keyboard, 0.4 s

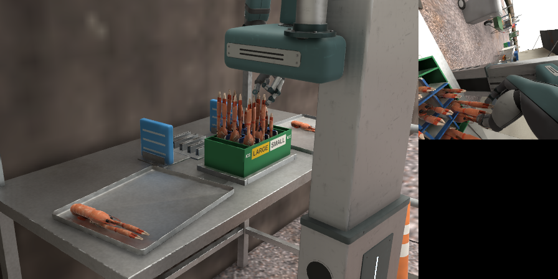R 155 307 1277, -38 84 -39, 74 3 -67, 15, tips 15 26 124, 15 67 125, 6 44 63. Base. Camera 522, 0 32 95, 100 0 0

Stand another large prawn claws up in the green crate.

> z5 thumb 0 -5 0 index 0 4 0
